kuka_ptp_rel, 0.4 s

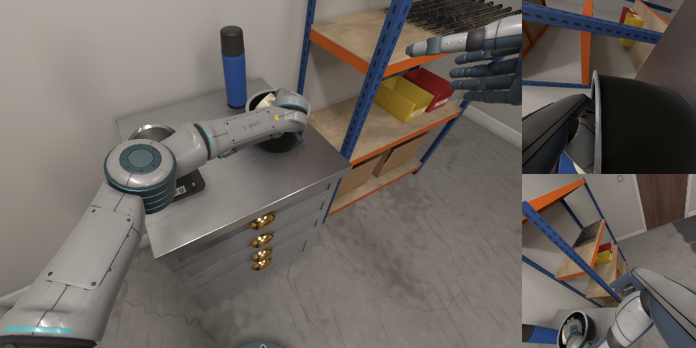R joints 142 77 90 128 50 114 -73, 453 -223 417, 69 54 -48, 41 -84 -36, 93, tips 15 -10 122, 21 103 119, 4 105 123, -13 105 119, -28 101 98. L joints 92 1 74 52 -123 -62 47, 767 -23 85, 48 50 -72, -81 57 -15, 71, tips 12 -5 123, 21 -92 122, 4 -90 123, -13 -91 119, -28 -87 105. Torso joints 780. Camera 126 3 571, 64 2 -77, 3 -100 0

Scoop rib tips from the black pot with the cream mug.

R: PTP_REL {A1 -0.12, A2 -0.04, A3 -0.07, A4 -0.16, A5 -0.01, A6 -0.15, A7 -0.02}
L: PTP_REL {A1 -1.52, A2 2.06, A3 3.06, A4 -0.87, A5 6.26, A6 6.15, A7 -2.13}
L: GRIP(56.3)
L: SET_thumb({thumb_x 2.8, thumb_y -4.6, thumb_z -3.2})
L: SET_index({index_x -0.6, index_y 7.6, index_z -1.1})
L: SET_middle({middle_x -0.6, middle_y 5.2, middle_z -1.7})
L: SET_little({little_x 0.3, little_y -0.7, little_z -0.6})
